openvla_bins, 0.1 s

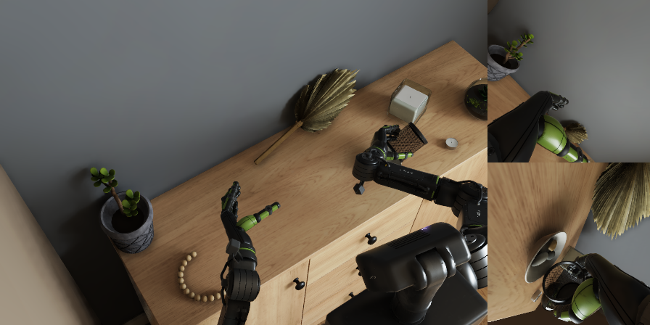R 479 -51 1836, 92 -5 39, -34 -62 71, 72, tips 15 5 124, 21 92 125, 4 93 125, -12 89 122, -27 87 110. L 26 80 1418, 58 -69 42, 79 36 -50, 96, tips 15 12 123, 21 -106 124, 4 -106 125, -13 -107 122, -28 -104 102. Camera 2373, -3 -57 -82

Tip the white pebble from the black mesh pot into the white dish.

127 128 127 129 131 126 152 128 128 128 128 128 128 128 128 128 128 128 128 128 128 128 128 128 128 128 128 128 255 128 128 128 128 128 128 128 128 128 128 128 128 128 128 128
